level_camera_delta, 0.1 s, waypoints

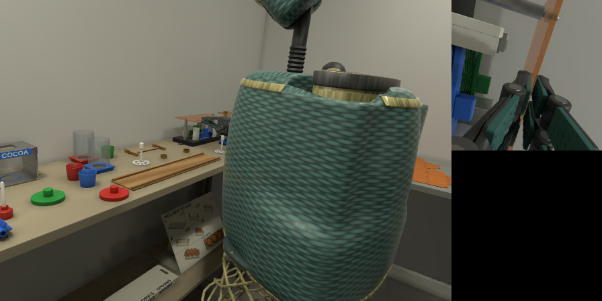R -72 275 1560, -84 -3 55, 3 -100 -1, 5. Base. Camera 404, 3 26 96, 99 -10 0

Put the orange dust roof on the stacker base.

R500500500500500499516 B500500500
